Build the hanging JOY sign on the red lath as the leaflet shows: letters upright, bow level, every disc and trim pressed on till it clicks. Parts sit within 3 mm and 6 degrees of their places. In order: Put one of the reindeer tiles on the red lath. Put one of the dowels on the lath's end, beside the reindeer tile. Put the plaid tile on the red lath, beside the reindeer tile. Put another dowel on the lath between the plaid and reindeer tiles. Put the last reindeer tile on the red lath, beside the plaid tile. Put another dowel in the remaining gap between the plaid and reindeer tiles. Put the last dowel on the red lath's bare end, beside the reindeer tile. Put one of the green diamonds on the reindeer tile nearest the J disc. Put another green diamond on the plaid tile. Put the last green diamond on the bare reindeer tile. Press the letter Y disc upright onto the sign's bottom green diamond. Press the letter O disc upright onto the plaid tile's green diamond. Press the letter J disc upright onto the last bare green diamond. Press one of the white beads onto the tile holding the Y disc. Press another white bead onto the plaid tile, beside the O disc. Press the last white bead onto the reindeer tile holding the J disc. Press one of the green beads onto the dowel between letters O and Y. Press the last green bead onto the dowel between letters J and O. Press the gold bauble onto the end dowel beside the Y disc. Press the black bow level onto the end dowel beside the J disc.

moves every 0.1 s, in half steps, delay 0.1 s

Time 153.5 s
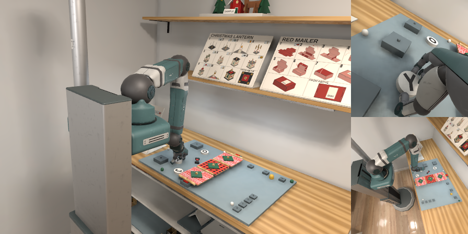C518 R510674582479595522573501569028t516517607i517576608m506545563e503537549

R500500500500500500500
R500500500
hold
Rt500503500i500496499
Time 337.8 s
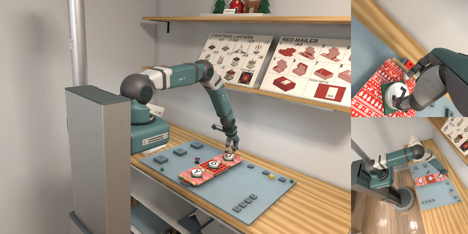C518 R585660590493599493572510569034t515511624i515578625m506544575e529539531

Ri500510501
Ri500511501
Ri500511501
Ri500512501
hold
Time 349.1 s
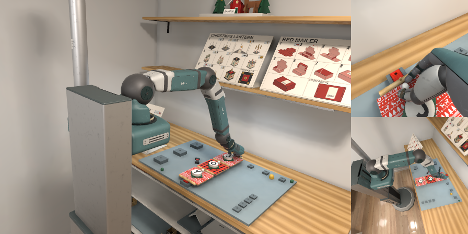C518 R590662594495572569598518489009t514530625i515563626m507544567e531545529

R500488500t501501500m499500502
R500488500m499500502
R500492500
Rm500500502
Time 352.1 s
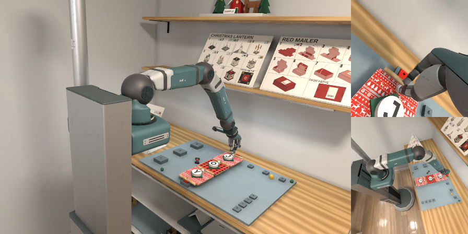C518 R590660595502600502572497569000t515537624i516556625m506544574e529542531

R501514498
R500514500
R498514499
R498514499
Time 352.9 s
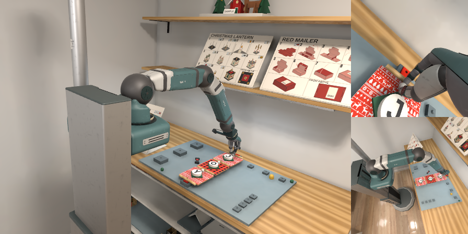C518 R590663595503600503572496569000t515535624i516558626m506544574e529545532

hold
Rt501503500
Rt501504500
R500530497i500498499
hold
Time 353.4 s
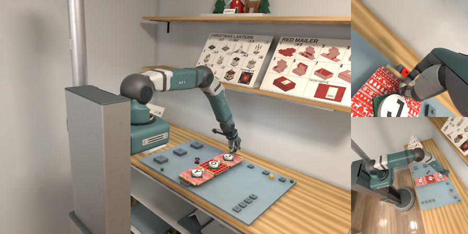C518 R590663595502600502572497569000t514536625i516558626m506544574e529545532

Rt502504499
R501528498t502504499
R500522500t502505499
R500514500t502505499
R500506497i500497500
R501498498
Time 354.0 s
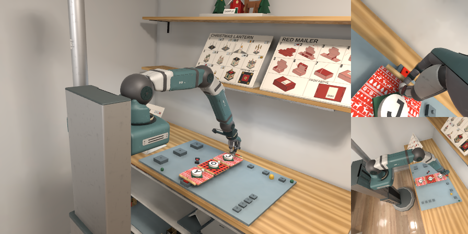C518 R590663595502600502572497569000t514535625i516558626m506544574e529544532

R500490500t503506498i501496499
R500486500
R500488500i501496498
Rt499499500i500501500
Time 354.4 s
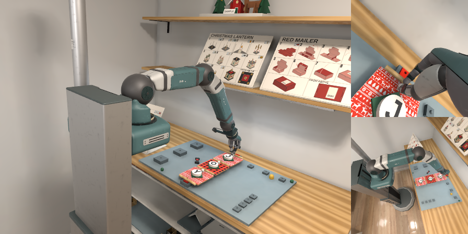C518 R590661595502600502572497569000t517540623i517555625m506544574e529542531

Rt498497501
Rt498496501
Rt499502501i500497501
hold
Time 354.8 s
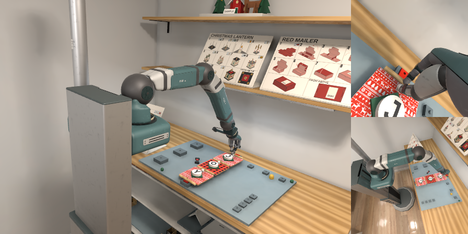C518 R590660595502600502572497569000t515538624i516556626m506544574e529542531

Rt500505500i501495500
Rt500506498i501492497
Rt502518493i504479492m500500497
Rt502524489i504475488
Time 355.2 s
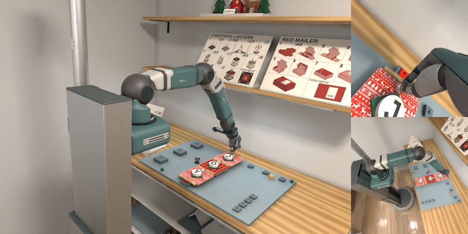C518 R590660595502600502572497569000t515540625i517550625m506544574e529542531

Rt500503499i500501500m500500497
Rm500500497
Rt501505498i501498499m500500498
hold
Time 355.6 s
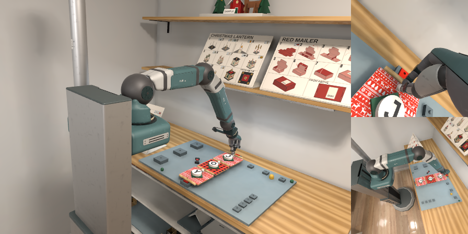C518 R590660595502600502572497569000t514542624i517553626m506544570e529542531

Rm500500499
Rt501504499
Rm500500499
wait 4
Rt500503499i500496499
hold
hold
R500506500
R500512500i501497499
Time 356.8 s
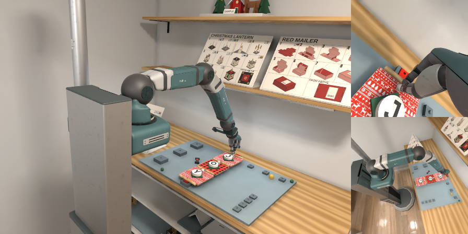C518 R590660595502600502572497569000t514541624i517552626m506544569e529542531

R500516500
R498518499t501507498i501492497
R498522499m500500501
R498528499t502508498i501491497m500500502
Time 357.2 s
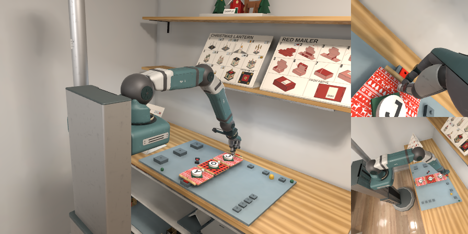C518 R590661595503600503572496569000t514541624i518552626m506544569e529544532

R500532497t502508498
R500536497
Ri500492497
Ri500493497
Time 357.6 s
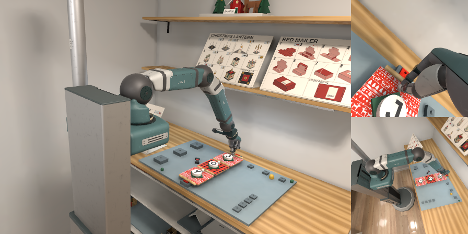C518 R590662595503600503572495569000t513541624i518551625m506544570e529545532

Rt502509498i500491497
hold
hold
hold
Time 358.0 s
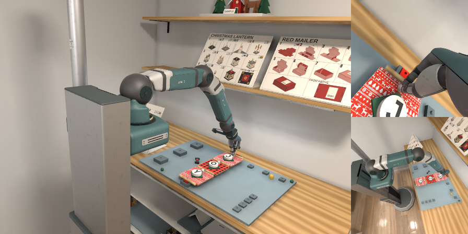C518 R590662595503600503572495569000t512541625i517550625m506544570e529545532

R500528497
R498516496
R500508497t503503499i500499500m500500501
R500496497m500500502
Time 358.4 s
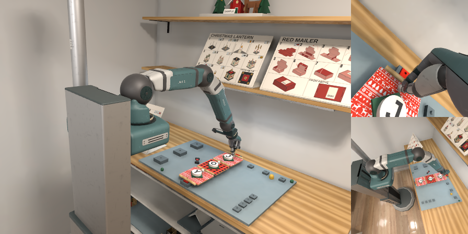C518 R590661595503600503572496569000t512541625i517550625m506544570e529543532

R500482497t503506498i500497499m500500502
R498468499t503509498i501494498
R500458500t503510498
R500460500t503509498m500500499
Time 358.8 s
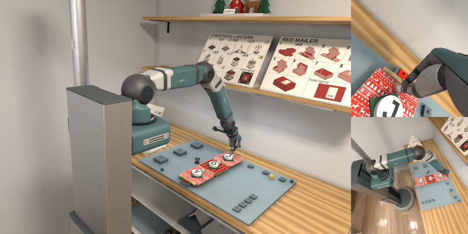C518 R590657595502600502572497569000t512541625i517550625m506544572e529538531

R500474500t503503499i500500501m499500500
Rt503502499m500500501
Rt504513496i502489496m500500501
Rt504520492i503481492m500500499
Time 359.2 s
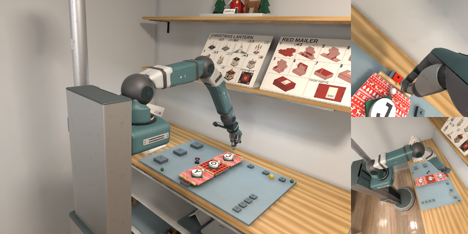C518 R590652595502600502572497569000t513541625i517552626m506544573e528535531

Rt504516494i502488495m500500497
Rt503507497i500496498
Rt502486503i498519504m500500499
Rt501464503i498540502m500500502
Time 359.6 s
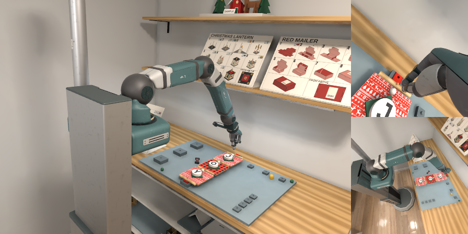C518 R590653595502600502572497569000t512543624i517552626m506544570e528535531

Rt502456501i499550498m500500504
Rt502457496m500500502
Ri500519495m500500502
Ri500507498
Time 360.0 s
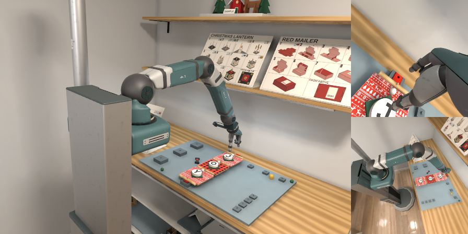C518 R590653595502600502572497569062t515496625i516602625m506544573e528535531

hold
hold
Ri500499500
R502500501498498499500t500511502i500494502
R500500503489484495500t500517500i500484501
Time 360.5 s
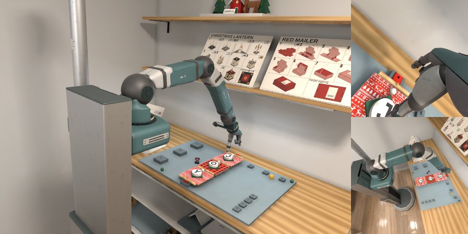C518 R590653595502600502572497569072t515488623i516605624m506543574e528535531

R500502503478468490500t500516498i500483498
R500506503471458485500t500511493i500488495
R499508504474456482500t500512486i500487483
R499512504477456481500t500510486i500489485
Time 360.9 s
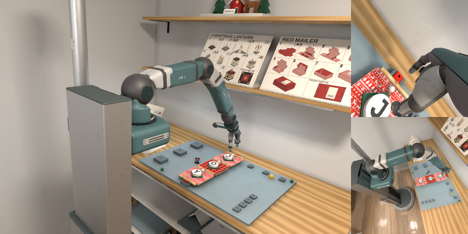C518 R590653595512599488554503584042t516508620i516586621m506543574e528537532

R499518502478456480500t501511489i501490489
R499534502482456477500t501511495i501491497
R497544500484462477500t502513498i502488500
R498534499491476484500t500502499i500499499
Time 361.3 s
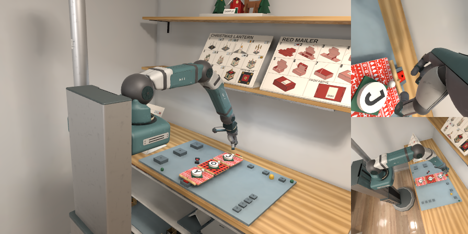C518 R591658595532593481527511596020t517522607i517571608m506543574e527543533

R500512500t500504498i500497498m500500498
Rt500503500i500496500m501500500
Rt500499500i501495500m500500499
R500500500t500503499i501490498m500500498
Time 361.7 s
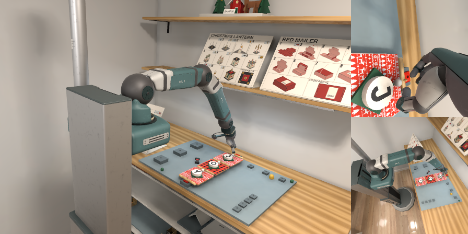C518 R591661595538591481520512597012t517528606i517566607m507543573e527544534

Rt500501500i500499500m500500501
Rt501506499i501496499m500500499
Rt501500500i500501501m500500502
Rt501504499i501496499m500500499
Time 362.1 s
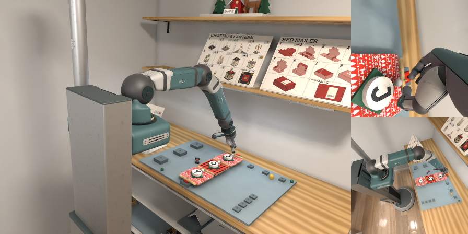C518 R591661595537591481521512597006t518530605i518561607m506543573e527544534

Rt500499501i499503501m500500502
hold
hold
R500510500
R501520498
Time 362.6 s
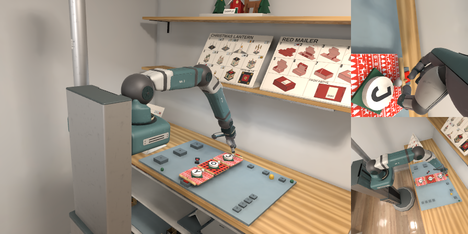C518 R591661595537591481521512597008t518530606i518563607m506543575e527545534

R501522498
R501518498
R500512500
R498510499
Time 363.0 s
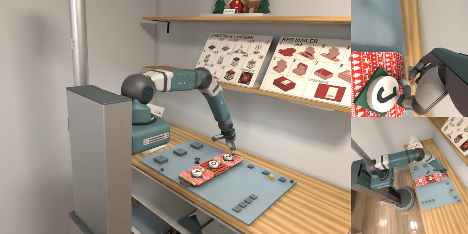C518 R591665595537591481521512597008t518530606i518563607m506543575e527548534

R500506500
hold
hold
Rt501500500
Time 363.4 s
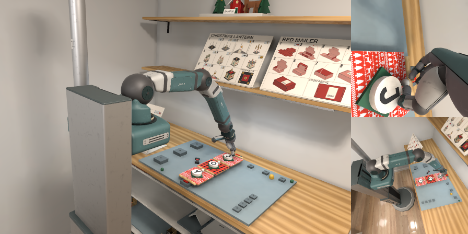C518 R591666595537591481521512597008t517530606i518563607m506543575e527549534

Rt501505500i501496500
hold
Ri500496500
Ri500496500
Rt500497500i500496500
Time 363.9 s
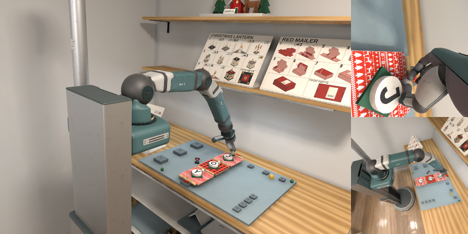C518 R591666595537591481521512597002t517534606i518558608m506543575e527549534

Ri500496500
Rt500501499i500498499m500500499
Rt501507497i501495497m500500497
Rt502511495i502492494
Ri502490494m500500497
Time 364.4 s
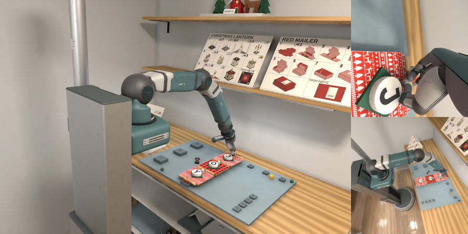C518 R591666595537591481521512597002t517534606i519557608m507543572e527549534

Rt501508497i502492496m500500497
R500504500t501505498i501494497m500500497
R500506500m500500497
Rt501506497i501493496m500500497
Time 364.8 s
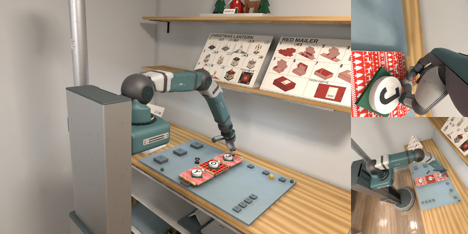C518 R591666595538591481521512597002t517534606i519557608m507544569e527549534

Rt501507497i501492496m500500497
Rt501509496i501491495m500500497
Rt501510495i502490494m500500497
Rt502511495i502489494
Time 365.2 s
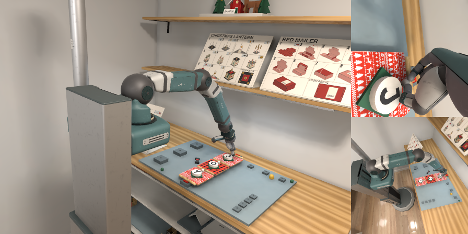C518 R591666595537591481521512597002t517534606i518557608m507544564e527549534

Rt502511494m500501498
hold
Rm500501499
hold
R500504500
R500500500
R500496500
R500494500
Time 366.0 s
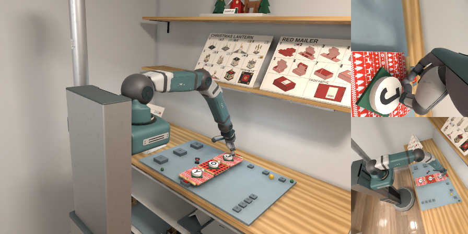C518 R591666595537591481521512597002t517534606i518557608m507545563e527549534

Rt502508496i502492495
Rt501505498i501495497
hold
R500498500
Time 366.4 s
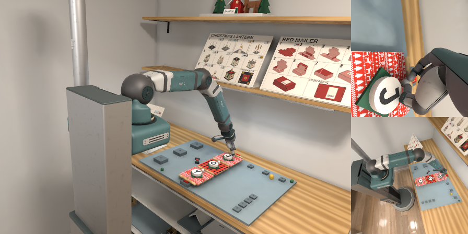C518 R591666595537591481521512597002t518534607i519557608m507545563e527548534

Ri501494496
Rt501504498i501496498
R500500500t500501499i500499499
R500502500t500499500i500501500
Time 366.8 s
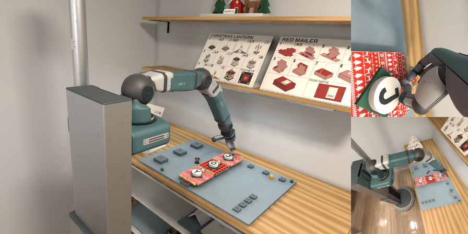C518 R591665595537591481521512597002t518534607i518557608m507545563e527548534

Rt500496500i500505500m500500501
Rt500494500i499507500
Rt500497500m500499505
Rm500500506
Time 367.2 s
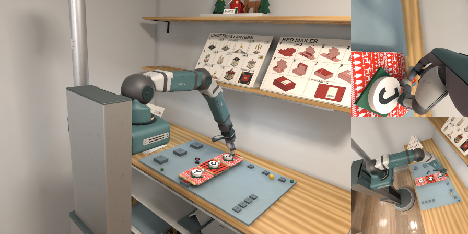C518 R591666595537591481521512597008t518530606i518562608m507545564e527548534

Rm500500506
Rm500500506
R500496500t499496500i499505500m500499505
R497476498m500500502
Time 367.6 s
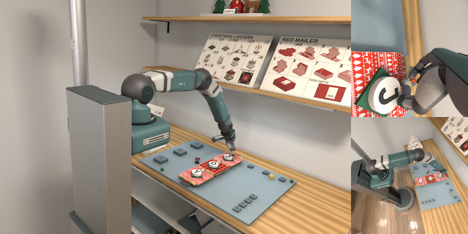C518 R591666595537591481521512597009t518530606i518564608m507544572e527548534

R487458494m500500502
R450460480500496500500i500501500
R409476463501492498500
R386488454501490498500
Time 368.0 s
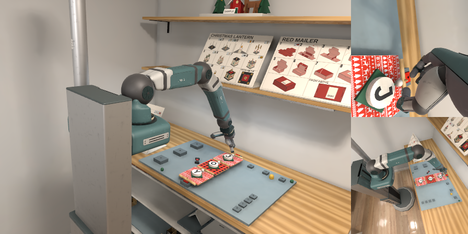C518 R584659592538591482519511598015t517526606i517568608m507544574e525534534

R381494454501490498500
R381498454500490500500
R382500452500488500500
R381502454500486500500
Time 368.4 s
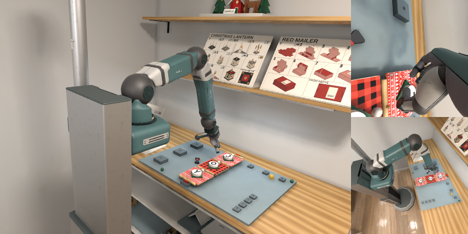C518 R560657583540590486512510599015t517526606i517568608m507544574e518523536

R381502454501486498500
R383502455503486500500
R383504455502484501500
R381506454500482500500
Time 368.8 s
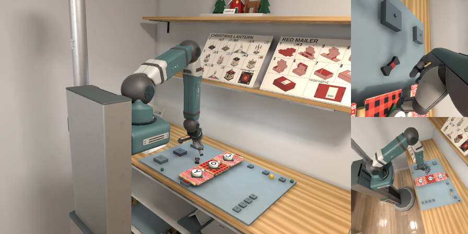C518 R536658574543590492501508600015t517526606i517568608m507544574e510519540

R381506454501480498500
R381508454501478498500
R382512452500476500500
R384520453502474501500
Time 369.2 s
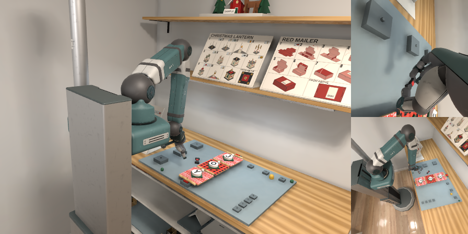C518 R512659564544590500486507599015t517526606i517568608m507544574e499521546

R394524460503474500500
R432520475
R472508491500494500500
hold
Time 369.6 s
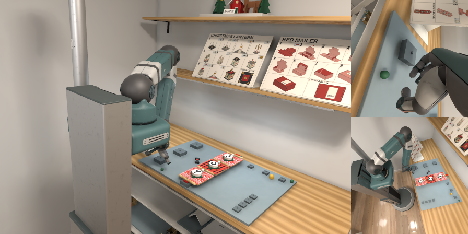C518 R495663557544590507473506596015t517526606i517568608m507544574e491528552

hold
R499500502500500500500
hold
R499500502
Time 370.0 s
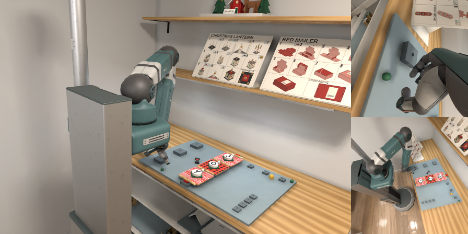C518 R495663557544590507472506596015t517526606i517568608m507544574e490528552

R499500502
hold
hold
hold
R487522494500496500500
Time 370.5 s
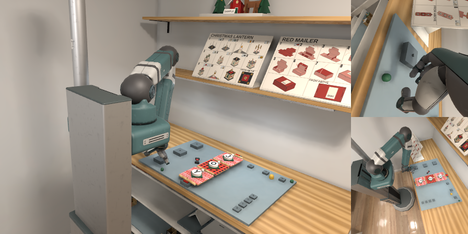C518 R494663558544590507472506596015t517526606i517568608m507544574e490527552

R476544488500494500500
R481546492
R492534497
R498526499
